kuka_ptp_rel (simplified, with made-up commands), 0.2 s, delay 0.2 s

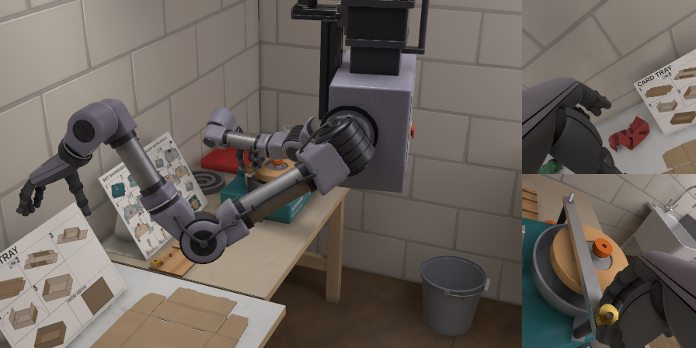R joints 33 23 55 -11 -112 123, 452 -566 184, 1 0 -100, -79 -61 0, 21, tips 11 27 124, 22 61 125, 5 64 125, -12 41 57, -27 39 52. L joints 54 27 96 28 -112 3, 593 424 527, 0 0 -100, -100 0 0, 96, tips 15 12 123, 26 -105 124, 5 -106 125, -16 -106 122, -40 -102 103. Torso joints 663. Base. Camera -112 1562 1202, 22 -88 -43, -97 -23 -1

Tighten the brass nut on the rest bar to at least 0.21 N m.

R: GRIP(26.7)
R: SET_thumb({thumb_x 0.1, thumb_y -2.9, thumb_z 0.1})
R: SET_index({index_x 0.2, index_y 3.3, index_z 0.2})
R: SET_middle({middle_x 0.0, middle_y 3.3, middle_z 0.3})
